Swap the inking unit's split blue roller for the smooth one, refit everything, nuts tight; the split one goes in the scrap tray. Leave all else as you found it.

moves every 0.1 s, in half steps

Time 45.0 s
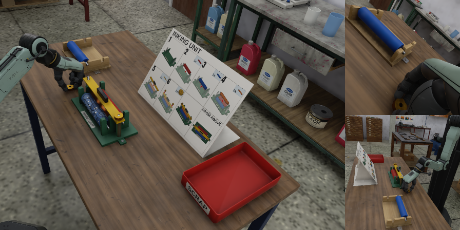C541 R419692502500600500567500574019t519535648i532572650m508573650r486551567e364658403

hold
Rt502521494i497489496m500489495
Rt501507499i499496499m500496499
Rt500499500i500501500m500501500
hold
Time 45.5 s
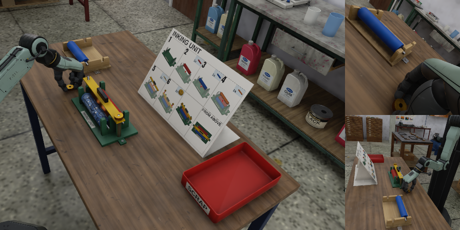C541 R419692502500600500567500574022t519533649i531573650m508574650r486551567e364658403

Ri500501500m500501500
R500498500t500500499i500501500m500501500
R500478500t500498500i500503500m500503500
R500452500t500494500i500509500m500509500r500499503
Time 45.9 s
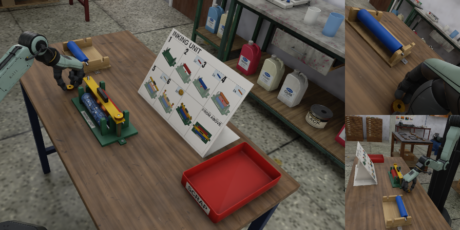C541 R419689502500600500567500574026t519531648i532576650m508577650r486551567e364658403

R502424500t501493501i500510500m500509500r500497507
R502408498t501496500i499507500m500506500r500497508
R505398495500500498500t501500500r500498508
R513400484503502495500t500502500r500500505
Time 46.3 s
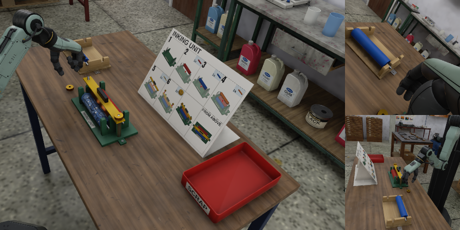C541 R420668501501600502567498574039t520527648i531584650m508584650r486548577e367657409

R536420456511504488500r500500504
R558448428518508483500
R572472409521510480500
R577488404521514478500
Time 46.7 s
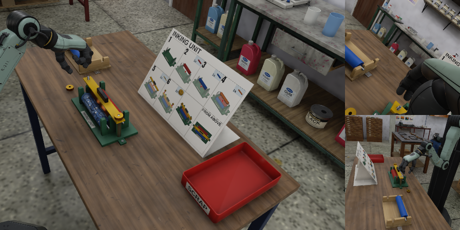C541 R433658485514598515570479569038t519528649i531584650m508584650r486548580e365658401

R579498406519524479500
R578504410515536487500
R573506417511548496500
R569506425505556503500
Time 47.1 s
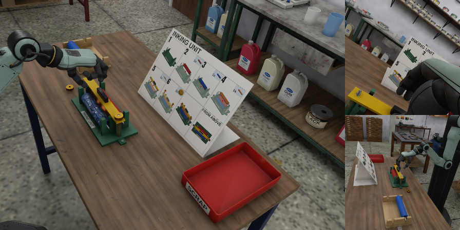C541 R450659467525595519585469543038t519528649i531584650m508584650r486548580e357659391

R563508435502562509500
R556508446499564514500
R549508451498564518500
R546508455498562518500
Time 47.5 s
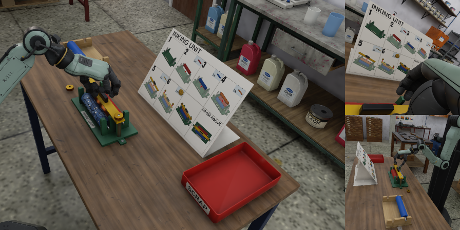C541 R462660455520598509598480499038t519528649i531584650m508584650r486548580e364658397

R546508455498562520500
R548508455498562520500
R548508455498562520500
R546506456496560520500
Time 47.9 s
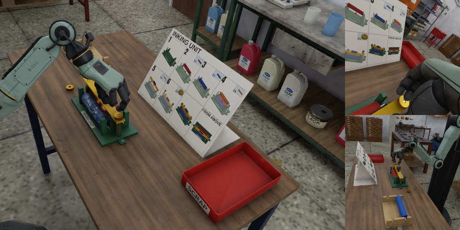C541 R471663445507600502589494455038t519528649i531584650m508584650r486548580e379655408

R538504463496550518500
R527504471498538512500
R514502482499522506500
hold
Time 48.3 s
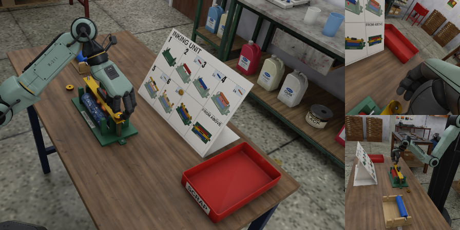C541 R476663439500600501577501436038t519528649i531584650m508584650r486548580e390651414

hold
hold
R502500500
hold
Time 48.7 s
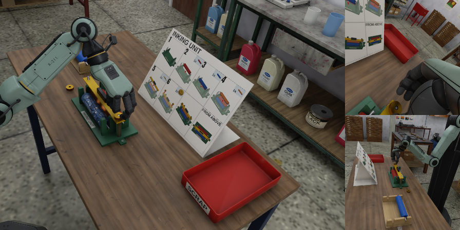C541 R476663439500600500577500436038t519528649i531584650m508584650r486548580e390651414

R502500500
hold
hold
R500510500500502500500
R498520500500504500500
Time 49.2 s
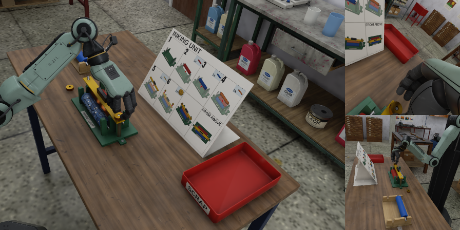C541 R476664440500600500576500435038t519528649i531584650m508584650r486548580e390651414

R496524499500506500500
R496522499498506500500t500501500i500498500m500498500
Rt500505500i500495500m500495500
R498504500500502500500m500495500
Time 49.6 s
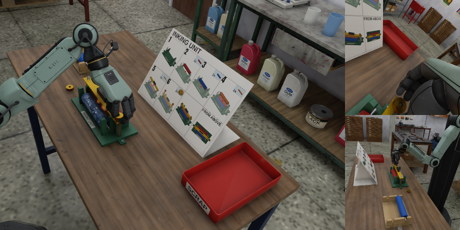C541 R476668439500600499574499433034t520529649i531583650m508583650r486548580e388652413

Rt500504500i500495500m500495500
Rt500504500i500495500m500495500
Rt500504500i500495500m500495500
Rt500504500i500495500m500494500
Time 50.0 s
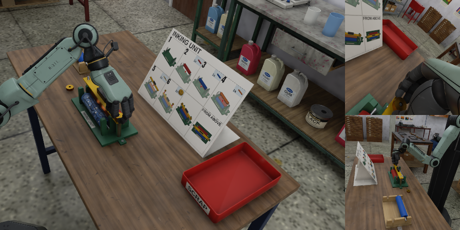C541 R476668439500600500573500432024t520534649i531577650m508577650r486548580e388652413

Rt500504499i500497499m500497499
R500500502t501515495i499493497m500492496r500501497
Rt502526491i498488496m500488494r500500496
R500500502500494500500t503529489i498486495m499486493
R500498502500462500500i498486495m499485493r500500497
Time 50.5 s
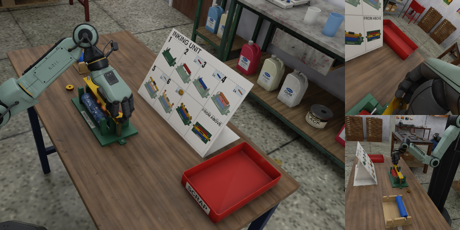C541 R476669439500600500575500433020t520537648i531575650m508576650r486548576e388652413

R500498500500428500500t503528490i498485495r500500497
R500498500502418500500m500485494r500500497
R500498500502420500500i497486496r500501497
R500500500500422498500r500501497
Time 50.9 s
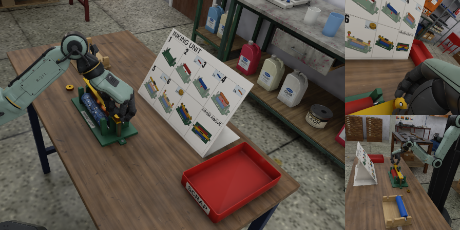C541 R476669439499600500599501485019t520537648i531575649m508575650r486549573e381655405

R500500500500424498500
R500500500502424500500r500501497
R500498500502440500500t502516496i499492498m500492497r500500499
R500498500502470500500t500502500i500499500m500499500r500500501
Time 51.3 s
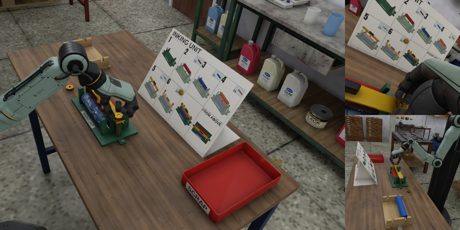C541 R476668439500600500593500537020t520536648i531575650m508575650r486550569e380656400

R502498500500494500500t499500500i500501500m500501500
R507496504t500500499
R509496504t500500499m500501499
Ri500502500m500502500
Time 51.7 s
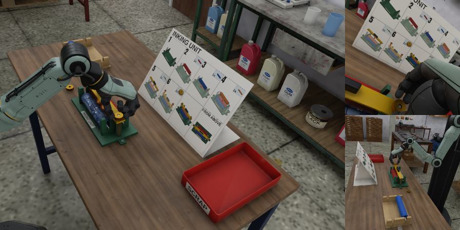C541 R477668440500600500592500540026t520530649i531576650m508576650r486550571e382656400

Rt500500499i500505500m500505500
Ri500505500m500505500r500499504
Ri500504500r500499506
R509500498r500499507
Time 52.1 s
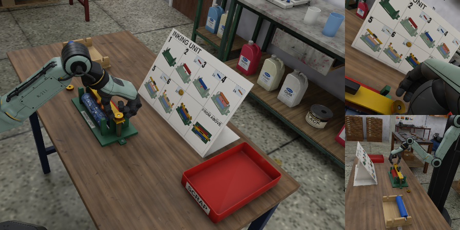C541 R477668440500600500592500540033t520528648i531581650m508581650r486549574e382656400

R524500491t500503500
R535500489t499504500r500500503
R538502494t498508500
R534504503t500512499
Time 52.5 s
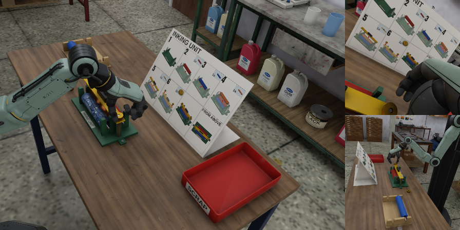C541 R483668438500600500592500540040t516523649i531581650m508581649r486548579e387654401

R524504513t503513499
R511502525t505511499
R498502530
R486502530t506502500
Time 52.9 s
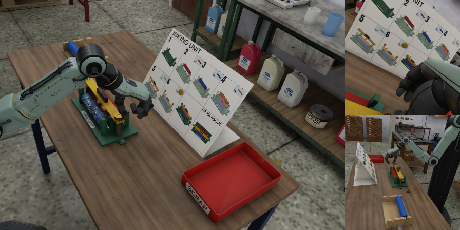C541 R486668441500600500592500540024t516538648i531581650m508581649r486548580e389653402

R476502528t506497500
R469500520t506493501
R465500511t504489502
R468500497t501487503
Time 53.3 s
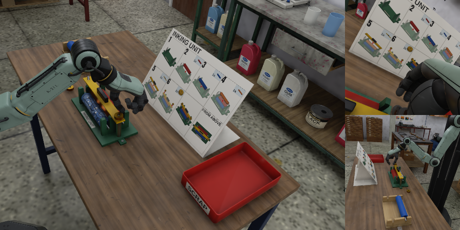C541 R481668446500600500592500540022t523540647i531581650m508581649r486548580e386654403

R477498485t499486503
R488498477t497491501
R499500473t496494500
R512500474t496497500
